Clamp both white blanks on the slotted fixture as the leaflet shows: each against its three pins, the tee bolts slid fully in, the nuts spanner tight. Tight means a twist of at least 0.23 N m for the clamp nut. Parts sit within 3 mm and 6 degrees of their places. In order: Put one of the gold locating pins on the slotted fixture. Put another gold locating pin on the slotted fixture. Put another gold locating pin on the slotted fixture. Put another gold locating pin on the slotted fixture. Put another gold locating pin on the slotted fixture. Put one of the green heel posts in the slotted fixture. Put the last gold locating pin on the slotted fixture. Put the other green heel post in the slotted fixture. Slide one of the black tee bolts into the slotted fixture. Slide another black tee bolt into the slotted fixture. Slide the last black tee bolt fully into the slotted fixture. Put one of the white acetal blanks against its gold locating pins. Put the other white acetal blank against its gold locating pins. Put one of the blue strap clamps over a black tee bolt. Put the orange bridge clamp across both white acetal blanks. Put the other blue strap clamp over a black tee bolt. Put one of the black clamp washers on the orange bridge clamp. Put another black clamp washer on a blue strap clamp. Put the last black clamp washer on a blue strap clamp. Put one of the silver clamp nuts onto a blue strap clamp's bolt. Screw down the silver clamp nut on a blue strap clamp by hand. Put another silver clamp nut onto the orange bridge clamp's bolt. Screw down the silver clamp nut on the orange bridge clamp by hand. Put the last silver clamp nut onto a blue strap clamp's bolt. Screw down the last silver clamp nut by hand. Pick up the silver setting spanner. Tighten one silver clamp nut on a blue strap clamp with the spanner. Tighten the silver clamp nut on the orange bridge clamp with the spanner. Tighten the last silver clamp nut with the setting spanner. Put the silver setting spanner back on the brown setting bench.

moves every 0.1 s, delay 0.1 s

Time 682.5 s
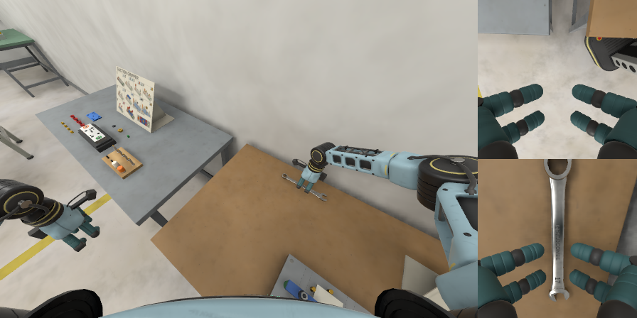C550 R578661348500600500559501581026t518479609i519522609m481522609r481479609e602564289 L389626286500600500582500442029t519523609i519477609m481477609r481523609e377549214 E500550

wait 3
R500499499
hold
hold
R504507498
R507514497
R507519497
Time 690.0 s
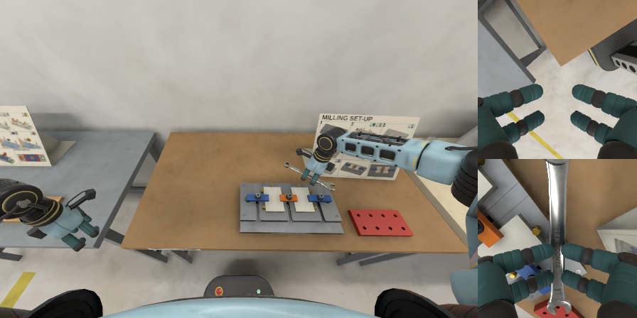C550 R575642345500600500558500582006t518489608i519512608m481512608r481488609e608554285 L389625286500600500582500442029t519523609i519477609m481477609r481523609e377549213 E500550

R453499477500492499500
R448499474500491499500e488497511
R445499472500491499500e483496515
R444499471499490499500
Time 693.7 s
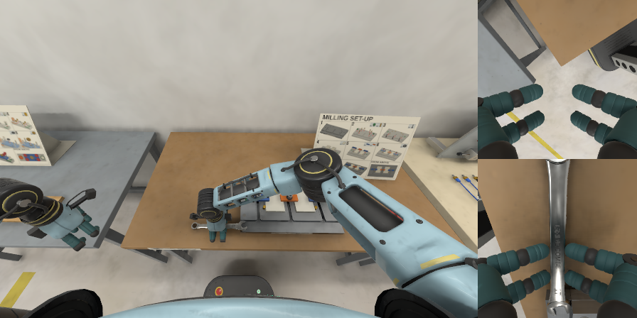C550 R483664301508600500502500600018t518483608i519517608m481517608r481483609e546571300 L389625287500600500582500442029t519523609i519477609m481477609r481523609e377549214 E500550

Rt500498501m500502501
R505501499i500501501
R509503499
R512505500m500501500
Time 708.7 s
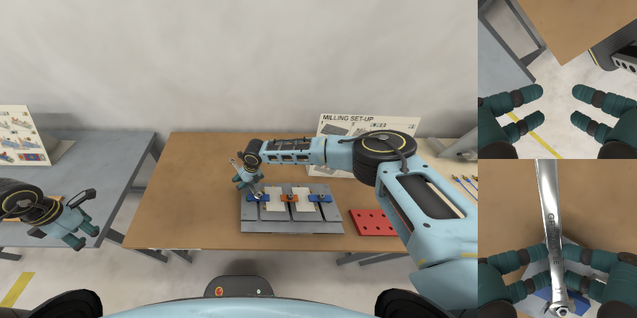C550 R510649343493599509586501551010t519485608i519511608m481514608r481486608e574561303 L389625287500600500582500442029t519523609i519477609m481477609r481523609e378549214 E500550

R496499494500485500500
R495499494500484500500
R495499496
R494498499
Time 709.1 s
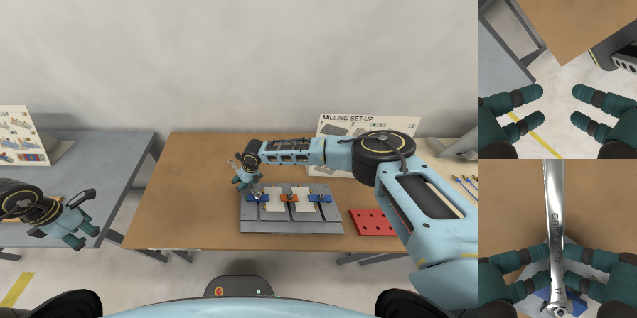C550 R509649342492599509580501559010t519486608i519513608m481513608r481486608e573561302 L389625286500600500582500442029t519523609i519477609m481477609r481523609e377549213 E500550

R493496503i500482483
R491494505
R491492506
R493490505
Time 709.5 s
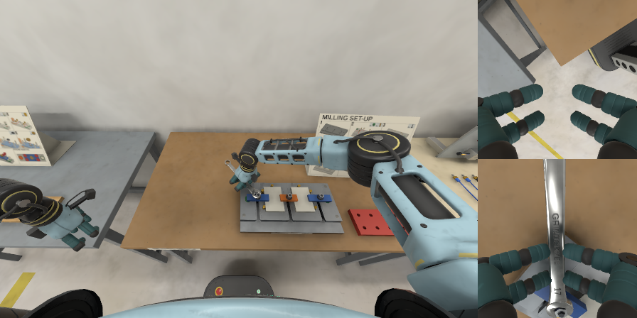C550 R506648343492599508578501563010t519486608i519513608m481513607r481486608e571561303 L389625286500600500582500442029t519523609i519477609m481477609r481523609e377549214 E500550

R497488502500498500500
R503483499501489499500
R510480495501478497500e509486500
R520480492502465495500e516483499
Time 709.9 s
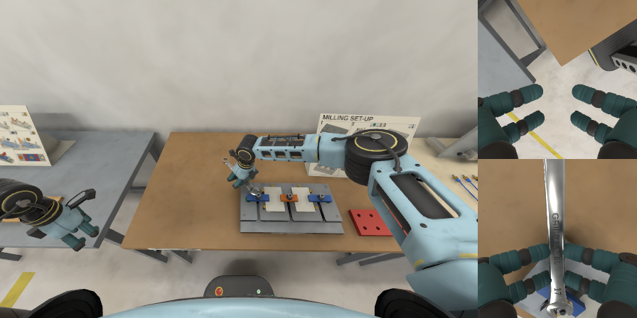C550 R504645344492599508576501565010t519486608i519513608m481513607r481486608e570560303 L389625286500600500582500442029t519523609i519477609m481477609r481523609e377549213 E500550

R529483488502456494500e524484497
R536487486501450494500e529487495
R540492484501448494500e533489492
R541495484500447494500e531489491
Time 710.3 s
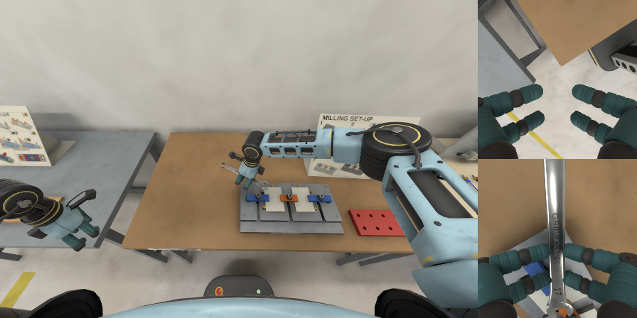C550 R511640342494600508543496590010t519486608i519513608m481513607r481486608e577555302 L389625286500600500582500442029t519523609i519477609m481477609r481523609e377549213 E500550

R542497484500447494500
R542499484499446494500
R542500483499446494500
R541500483498446494500
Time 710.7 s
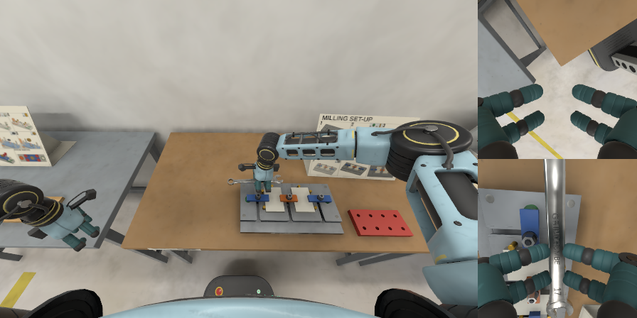C550 R524639337497600506487494599010t519486608i519513608m481513607r481486608e586553299 L389626286500600500582500442029t519523609i519477609m481477609r481523609e377549214 E500550

R541499483498447495500e527493486 Le500500501
R542500483498447495500e526493485
R542500483497447495500e525492484
R542500484497447495500e526493482
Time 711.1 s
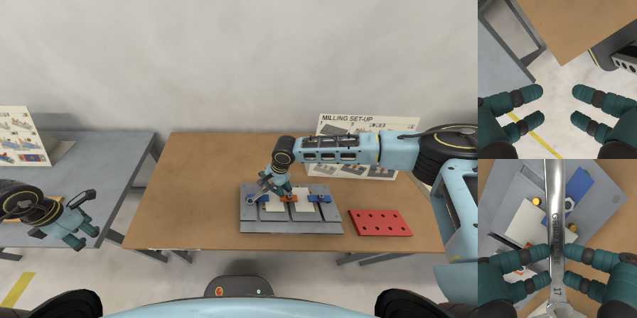C550 R536639332500600503435497576010t519486608i519513608m481513607r481486608e596550295 L389626286500600500582500442029t519523609i519477609m481477609r481523609e377549214 E500550

R541500484496446496500e524494482
R541499484496446496500
R542499483495447496500t500513491m500481482
R542499483495447496500
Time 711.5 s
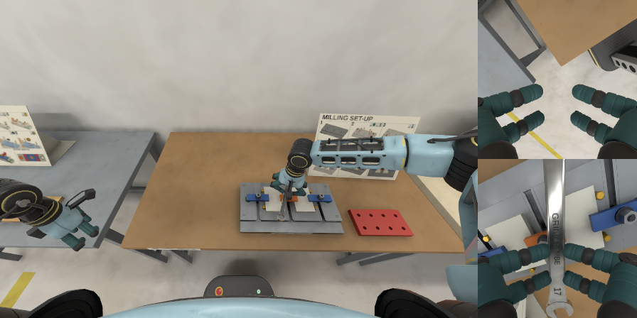C550 R549638327503600501404503528010t519486608i519513608m481513607r481486608e604548289 L389625286500600500582500442029t519523609i519477609m481477609r481523609e377548214 E500550

R541500483495447497500
R541501484495447497500e523504475
R541502484494447498500
R540505483493447497500e522510474
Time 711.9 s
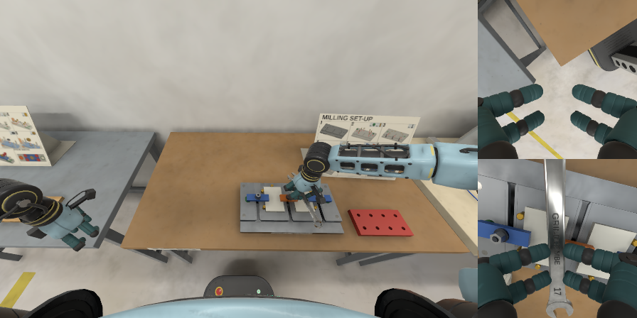C550 R562638323506600500404506471010t519486608i519513608m481513607r481486608e612548281 L389625287500600500582500442029t519523609i519477609m481477609r481523609e377548214 E500550

R539508484493448498500e518510475
R532513487494452498500
R525517490495459499500
R515519494496471499500
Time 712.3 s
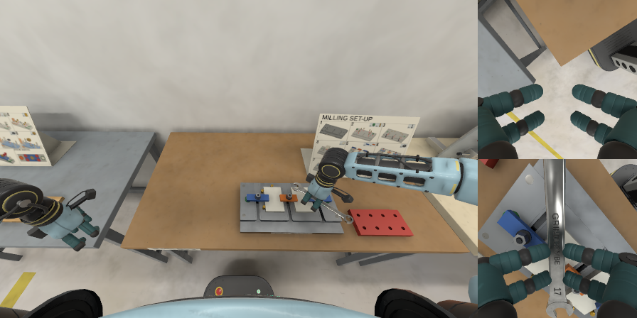C550 R573641318509600497434504425010t519486608i519513608m481513607r481486608e618551273 L389625287500600500582500442029t519523609i519477609m481477609r481523609e377548214 E500550

R507519496498484499500
R503515498
R500512498
R500507499
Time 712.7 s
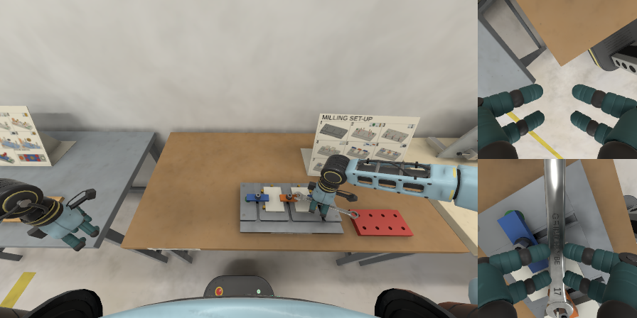C550 R577647317511599496455501411010t519486608i519513608m481513607r481486608e618553273 L389625287500600500582500442029t519523609i519477609m481477609r481523609e377548214 E500550

hold
hold
hold
hold
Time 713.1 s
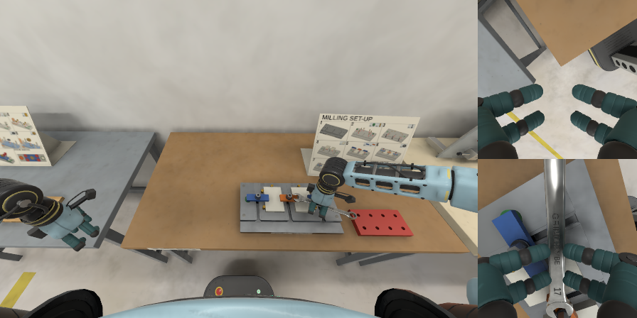C550 R577649317511599496455502411010t519486608i519513608m481513607r481486608e617554273 L389625287500600500582500442029t519523609i519477609m481477609r481523609e377548214 E500550

hold
hold
Ri500482482m500481483
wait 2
R496500500
R493500502
R492500500
R493499497500501500500
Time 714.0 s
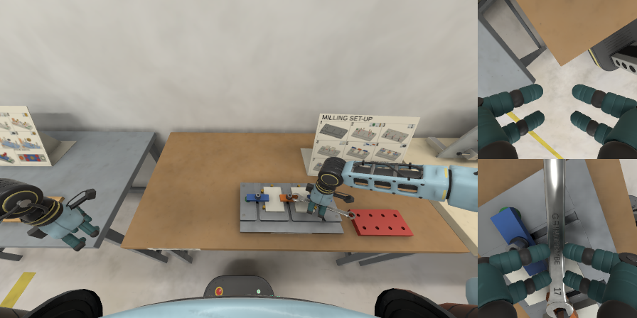C550 R576649317511599496455502411010t519486608i519512608m481513607r481486608e617554274 L389625287500600500582500442029t519523609i519477609m481477609r481523609e377548214 E500550

R492499491500509500500
R491499486500517500500
R488499482501524500500
R486499482500526500500
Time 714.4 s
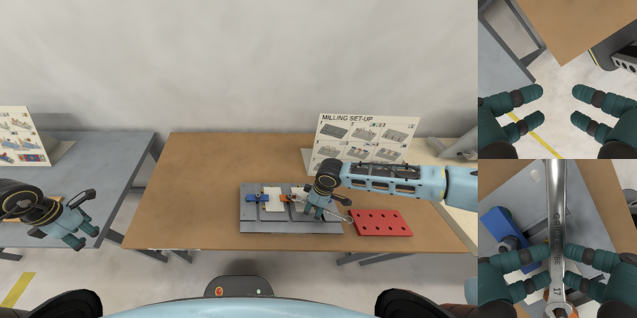C550 R573649315511599495446502416010t519486608i519513608m481513607r481486608e616554274 L389625286500600500582500442029t519523609i519477609m481477609r481523609e377548214 E500550

R487499488500519500500
R489499495
R492499500
R493499503
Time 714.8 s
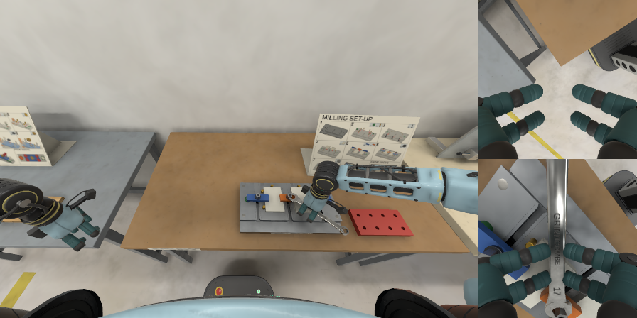C550 R569649312510599493430502429010t519487608i519513608m481513607r481486608e616555275 L389625287500600500582500442029t519523609i519477609m481477609r481523609e377548214 E500550

R493499503
R494499503
hold
hold
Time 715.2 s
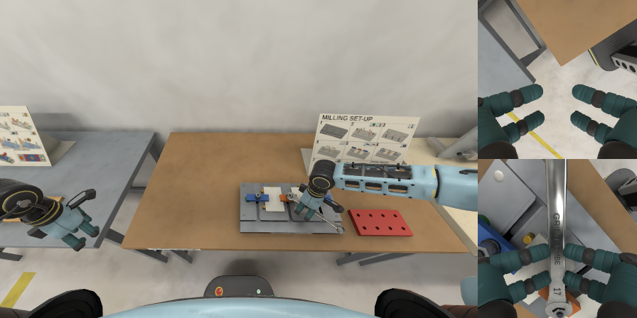C550 R568649313510599493430502429010t519486608i519513608m481513607r481486608e615555277 L389625287500600500582500442029t519523609i519477609m481477609r481523609e377548214 E500550

hold
hold
R493499493500514500500e498498503
R486499487500528500500
R478499483500539500500
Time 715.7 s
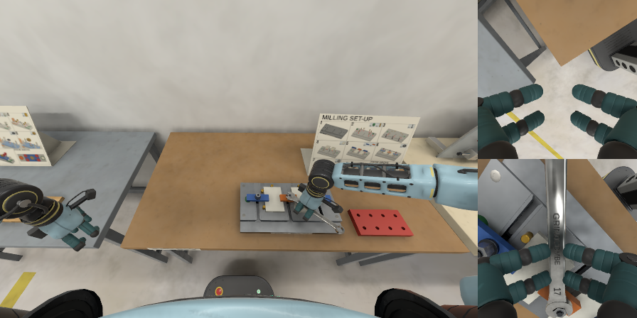C550 R566649312509599492426502433010t519486608i519513608m481513607r481486608e614555277 L389625287500600500582500442029t519523609i519477609m481477609r481523609e377548214 E500550

R474499484500544500500
R472499487500545500500
R470499490500546500500
R469499494500546500500e490505511
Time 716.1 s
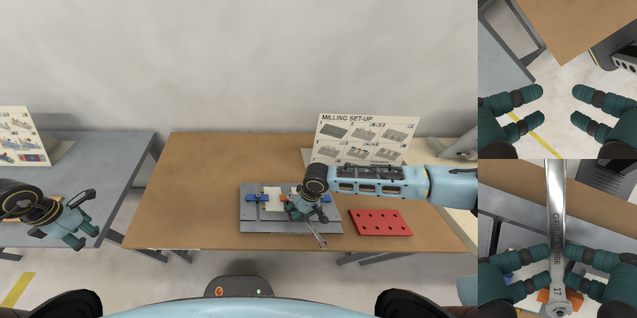C550 R559649308505599490404502473010t519486608i519513608m481513608r481486608e613556279 L389625287500600500582501442029t519523609i519477609m481477609r481523609e377548214 E500550

R469499497500546500500e489504512
R469499502500546501500
R470499505500546501500
R471499509500546501500
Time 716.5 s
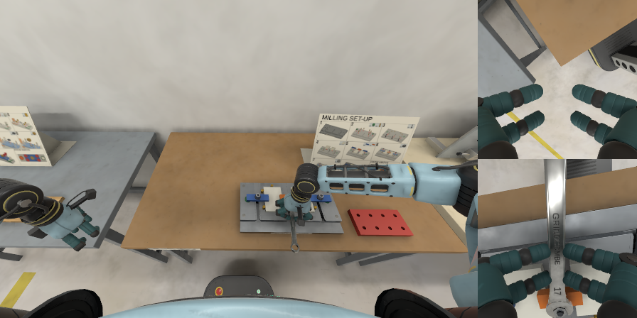C550 R549649307500599488402502522010t519486608i519513608m481513608r481486608e610558283 L389626287500600500582501442029t519523609i519477609m481477609r481523609e377548214 E500550

R472499513500546500500
R474499516500546500500
R476499519500546500500e485506512
R479499522501546501500e486504511
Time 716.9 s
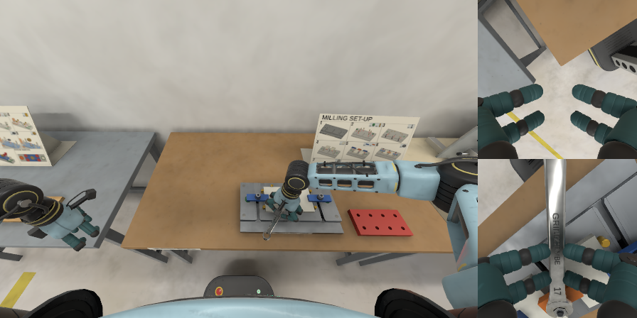C550 R541649311495599489420503561010t519486608i519513608m481513608r481486608e606561286 L389626287500600500582501442029t519523609i519477609m481477609r481523609e377548214 E500550

R482499525501546501500
R485499527501546500500
R489499527500544500500
R493499521500533500500
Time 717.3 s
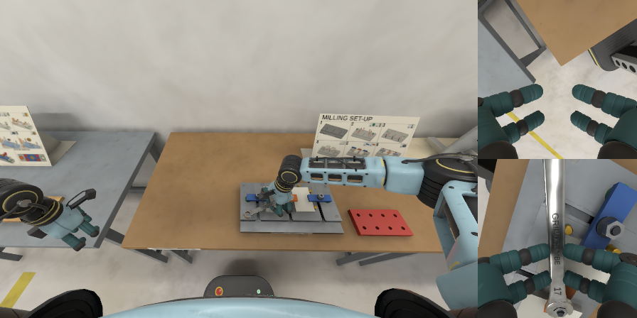C550 R534649319491599494464502593010t519486608i519513608m481513608r481486608e602562289 L389625287500600500582501442029t519523609i519477609m481477609r481523609e377549214 E500550

hold
R499499506501509501500
hold
hold
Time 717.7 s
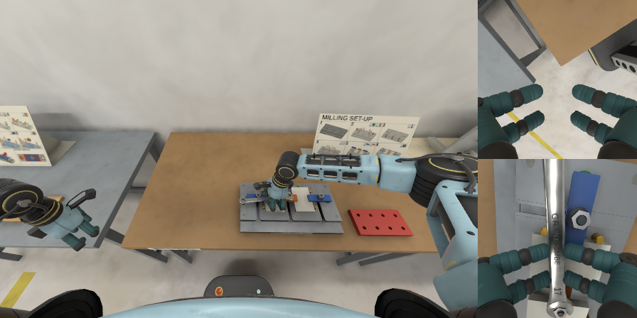C550 R533649323489599496485503599010t519486608i519513608m481513608r481486607e600564290 L389625287500600500582500442029t519523609i519477609m481477609r481523609e377548214 E500550

R501499500
R501499501500501500500
R500499504500507500500
R500499508500512500500
R500499508500512500500
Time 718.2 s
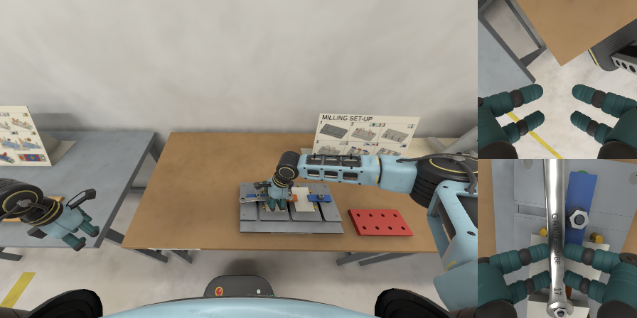C550 R533649323489599497488502599010t519486608i519513608m481513608r481486607e600564290 L389625287500600500582500442029t519523609i519477609m481477609r481523609e377549214 E500550

hold
hold
hold
hold
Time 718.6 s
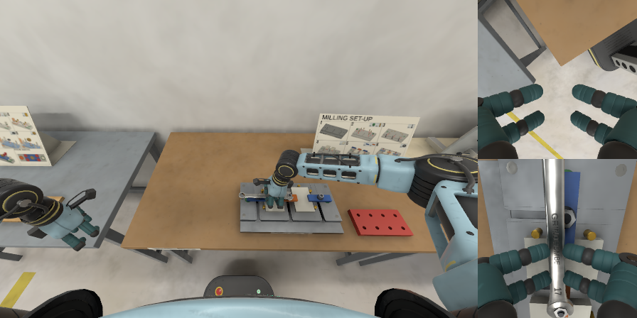C550 R533649325488599498498502600010t519486608i519512608m481513608r481486607e599564291 L389625287500600500582500442029t519523609i519477609m481477609r481523609e377549214 E500550

R501499505500508499500
R501499509500513499500
R501499509500513500500
hold
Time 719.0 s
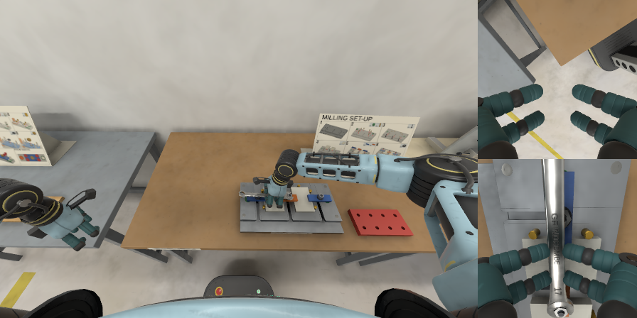C550 R533649327489599498503502600010t519486608i519512608m481514608r481486607e599564291 L389625287500600500582500442029t519523609i519477609m481477609r481523609e377549214 E500550

hold
hold
hold
R502499506500508499500e498497502
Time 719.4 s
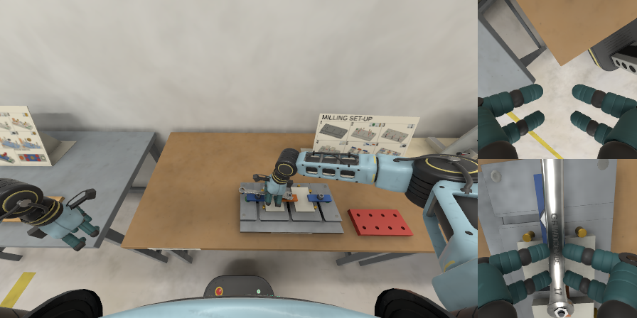C549 R532649328488599499510502600010t519486608i519512608m481514608r481486607e599565291 L389625287500600500582501442029t519523609i519477609m481477609r481523609e377549214 E500550

R503499509500514499500e497497503
R503499510
R502499508500509500500t500515489i500484484m500481483r500519483
R502499507
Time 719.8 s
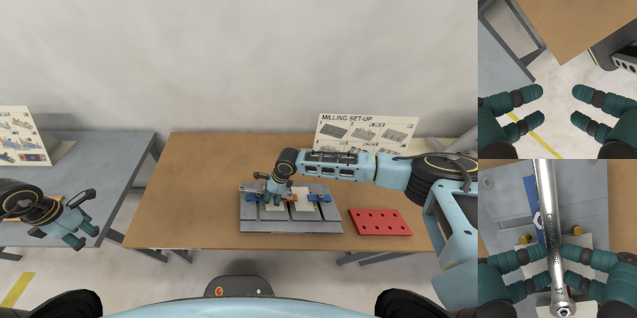C549 R533649329489599500518502598010t519484609i519510607m481514608r481486607e599564292 L389625287500600500582501442029t519523609i519477609m481477609r481523609e377549215 E500550

hold
hold
Rt500516488i500485486r500519484
R502499504500500500500
